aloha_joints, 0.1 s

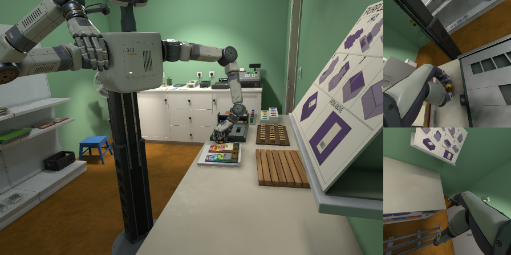R joints 73 72 -36 124 -101 99 -136, 456 -326 524, 0 0 -100, 100 0 0, 96, tips 15 -12 123, 21 106 124, 4 106 125, -13 107 122, -28 104 102. L joints 72 73 -139 89 -46 47 34, 225 435 17, 0 0 -100, 57 82 0, 18, tips 15 -30 124, 24 -63 125, 6 -63 125, -10 -41 58, -22 -41 53. Torso joints 913. Base. Camera 1233 -605 559, -74 60 -29, 64 77 -5
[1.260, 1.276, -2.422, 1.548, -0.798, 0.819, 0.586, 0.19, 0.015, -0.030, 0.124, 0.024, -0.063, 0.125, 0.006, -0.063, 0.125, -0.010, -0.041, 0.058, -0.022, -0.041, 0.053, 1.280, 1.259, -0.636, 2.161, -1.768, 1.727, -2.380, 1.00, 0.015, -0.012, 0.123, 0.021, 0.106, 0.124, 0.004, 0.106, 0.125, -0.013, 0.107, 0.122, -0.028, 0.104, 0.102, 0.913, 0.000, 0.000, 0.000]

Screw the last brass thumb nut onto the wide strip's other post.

[1.267, 1.349, -2.403, 1.580, -0.737, 0.792, 0.662, 0.03, 0.016, -0.043, 0.121, 0.023, -0.057, 0.124, 0.006, -0.057, 0.123, -0.010, -0.041, 0.057, -0.022, -0.042, 0.051, 1.281, 1.261, -0.635, 2.163, -1.766, 1.727, -2.379, 1.00, 0.015, -0.012, 0.123, 0.021, 0.106, 0.124, 0.004, 0.106, 0.125, -0.013, 0.107, 0.122, -0.028, 0.104, 0.102, 0.913, 0.000, 0.000, 0.000]
